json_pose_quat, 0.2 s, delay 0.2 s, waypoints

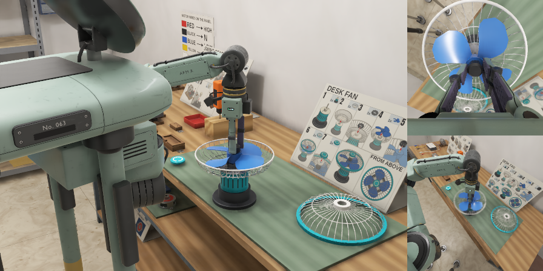R 587 57 187, 0 0 -100, 84 55 0, 32. Base. Camera -253 -829 704, 59 72 -37, 77 -64 -2
{"arm": {"position": [0.587, 0.057, 0.187], "rotation": [0.001, 0.476, 0.880, 0.000], "gripper": 0.032}, "base": [0.000, 0.000, 0.000]}

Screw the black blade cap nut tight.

{"arm": {"position": [0.588, 0.056, 0.188], "rotation": [0.001, 0.808, 0.589, -0.001], "gripper": 0.020}}
